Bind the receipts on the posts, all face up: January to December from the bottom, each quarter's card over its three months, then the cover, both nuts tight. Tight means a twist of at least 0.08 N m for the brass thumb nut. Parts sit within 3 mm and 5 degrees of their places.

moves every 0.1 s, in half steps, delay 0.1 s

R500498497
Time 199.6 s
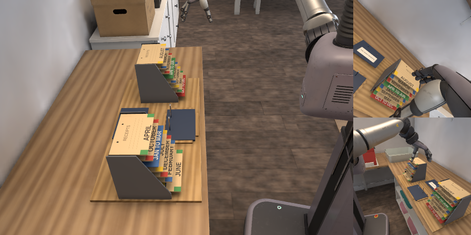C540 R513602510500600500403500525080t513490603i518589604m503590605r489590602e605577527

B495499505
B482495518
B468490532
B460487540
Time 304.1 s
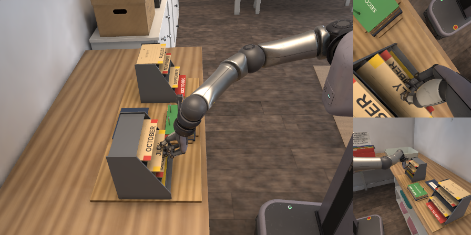C540 R480666411413550503550587498003t512530605i520546606m505546606r491534555e554618463

Rt502519492i498491496m500493496r500500498
Rt503524489i497488495m499490495r500500497
hold
Rt503521491m499490495r500500498
Rr500500498
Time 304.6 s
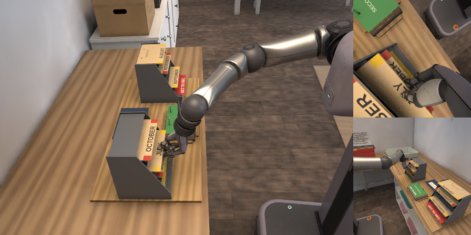C540 R480666411413550503550587498000t512533604i520545606m503546605r491534552e554618463

R506498499502500501500r500500498
R517498497503500507500
R534500497502500514500t503521490r500501498
R554500497501500523500
R577500496501500530500
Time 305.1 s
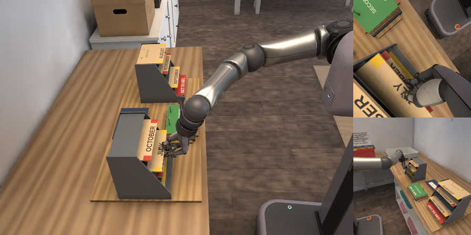C540 R482666411412547504547588499000t512533604i520545606m503545605r491534550e554618465

R601500494502500538500i497488495r500501498
R621500493502500538500e512520555
R635502491501500536500
R632504509501500530500
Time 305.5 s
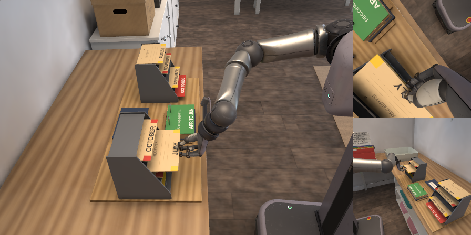C540 R495666411405530504530595500000t512534604i519545606m503545605r491535548e555620474

R617508540501500523500
R590514577500500517500
R562518609
R540522625500500507500
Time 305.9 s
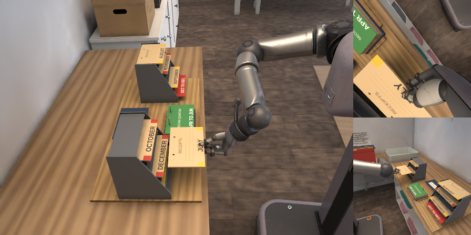C540 R514666416401516504516599500000t512533604i519545606m503545604r491535547e558623483

R529524634
R523526635500500503500
R522526637500500503500
R522524637
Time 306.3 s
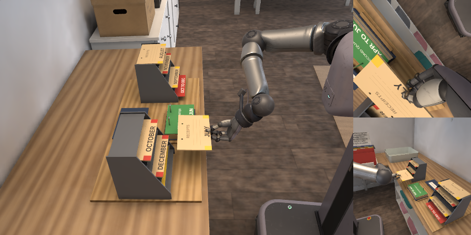C540 R519670436401513504513599500000t512533604i519545606m503544604r491535547e566622502

R519522637500502503500
R517518631t502521491r500501499
R512514617500502503500
R507510596
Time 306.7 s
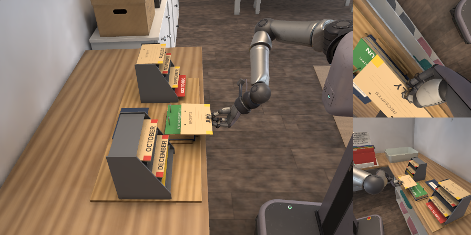C540 R522674456401511504511599500000t512533604i519545606m503544604r491536547e582619519

R503506574502500501500
R503504551
hold
hold
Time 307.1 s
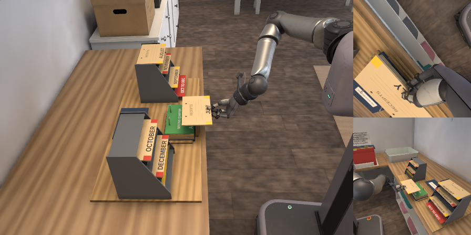C540 R523675472401511504511599500000t512533604i519544605m503544604r491536546e593616527

hold
hold
Rt502522490m501493496r500498501
hold
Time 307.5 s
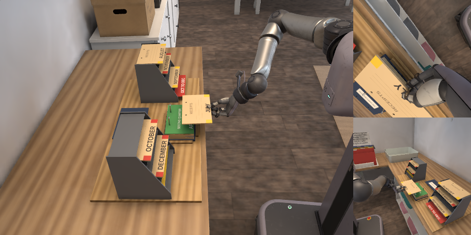C540 R523676474401511504511599500000t512533604i519544605m503544604r491536546e594615527

Rr500498501
Rr500498501
Rr500498501
Rr500498502
hold
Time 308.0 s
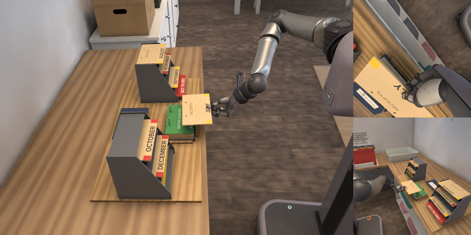C540 R523676474401511504511599500000t511533604i519544605m504545604r491532549e594615527

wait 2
R476492500496504502500
R452488502493506503500
R432488502
R429496503496504499500
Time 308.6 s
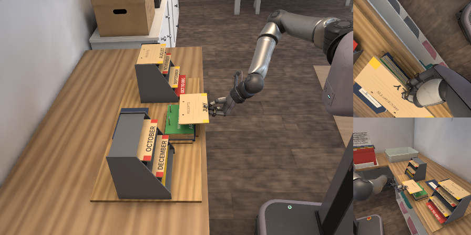C540 R519675474401510506510599498000t511533604i519544605m504545604r491532550e593615527

R436502503
R447504501
R463504500
R476506500
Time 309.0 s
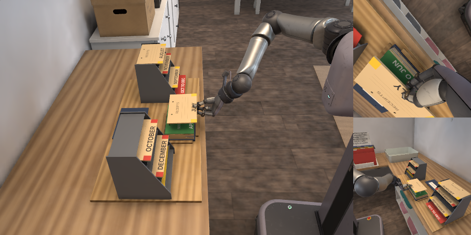C540 R509675475401511507510599496000t511533604i519544605m504545604r491532550e587614524

R487508498
R494510498
R498512499
R501512498
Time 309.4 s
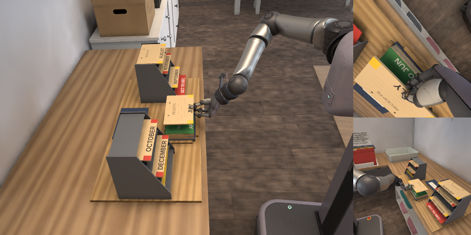C540 R506676475401511507510599496000t511533604i519544605m504545604r491532550e585615523

hold
hold
hold
R501500498
hold
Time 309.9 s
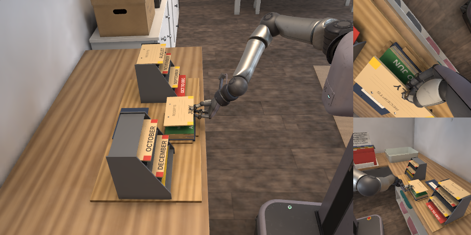C540 R506678475401511507510599496000t511533604i519544605m504545604r491532550e585616522

hold
R500504497500500490500
R500510497498500479500e494492498
R497514498498500472500
R497514498498500469500
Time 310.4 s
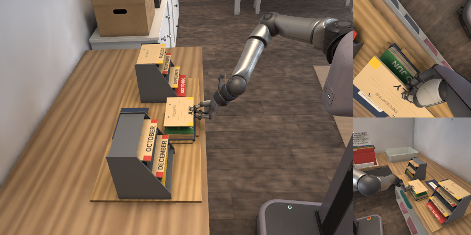C540 R506679475402517507516599496000t511533604i519544605m504545604r491532550e585615522

R497510498499500477500
hold
R498502499499500494500
hold
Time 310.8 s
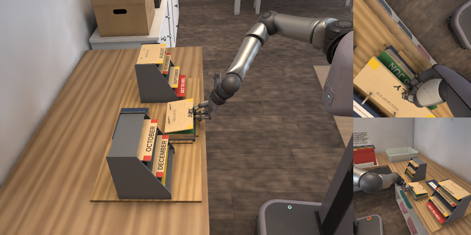C540 R506681474404528507528596495000t511533604i519544605m504545604r491532550e582613521

hold
hold
R506498499t501511496i499495498m500496498
R511498498t501500500i500499500m500499500
R530494497t500499500i500502500m500501500
